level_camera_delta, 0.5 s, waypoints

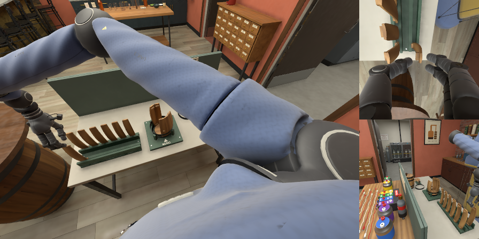R -622 622 343, 6 98 -18, 32 -19 -93, 32, tips 0 -28 177, 15 27 178, -15 27 178. Base. Camera 890, 0 79 62, 100 0 0

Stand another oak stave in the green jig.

R503555489502501500499i500499500m500500500 B500500500
